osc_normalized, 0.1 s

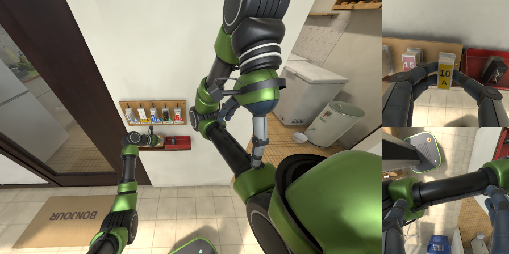R 258 -224 1312, 2 1 -100, 98 -19 1, 126, tips 0 -75 146, 12 74 147, -12 74 147. L 720 -65 893, 59 -25 -76, -39 -92 0, 15, tips 0 16 144, 12 -16 146, -12 -16 146. Base. Camera 112 -36 1529, 68 -31 -67, -41 -91 0

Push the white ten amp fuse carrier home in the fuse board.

[0.000, 0.000, 0.000, 0.000, 0.000, 0.000, -1.00, 0.000, 0.000, 0.000, 0.000, 0.000, 0.000, 0.000, 0.000, 0.000, -0.044, 0.040, 0.072, -0.037, -0.082, 0.000, 0.99, 0.000, 0.000, 0.000, 0.000, 0.000, 0.000, 0.000, 0.000, 0.000, 0.000, 0.000, 0.000]
